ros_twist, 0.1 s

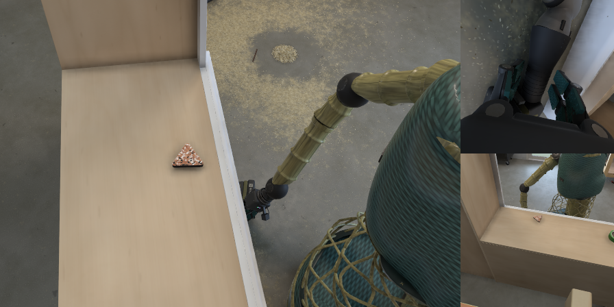R 603 -80 44, 44 36 -83, 61 56 56, 58. Camera 144 818 1846, 30 -51 -81, -82 -57 5

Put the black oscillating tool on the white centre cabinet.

twist: {linear: {x: 0.017, y: 0.003, z: -0.028}, angular: {x: 0.00, y: 0.00, z: 0.00}}
gripper: {position: 0.058}
